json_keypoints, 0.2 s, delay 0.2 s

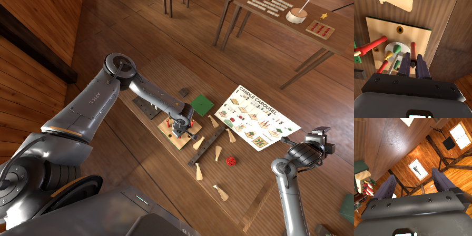R 620 -486 397, 73 -61 -31, 68 56 48, 94. L 380 102 162, 1 1 -100, -96 28 0, 19. Base. Head 30 69. Camera 208 28 917, 31 18 -93, 50 -87 0
{"right": {"points": [532.4, -412.8, 434.3, 581.1, -518.3, 369.9, 658.2, -454.3, 424.3]}, "left": {"points": [378.9, 101.3, 282.3, 361.3, 107.6, 162.2, 398.4, 96.8, 162.4]}, "base": [0.0, 0.0, 0.000], "head": [0.524, 1.200]}

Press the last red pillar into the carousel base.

{"right": {"points": [532.3, -412.8, 434.2, 581.0, -518.3, 369.8, 658.1, -454.3, 424.2]}, "left": {"points": [378.5, 101.1, 269.6, 369.8, 104.9, 149.5, 389.0, 99.3, 149.6]}}
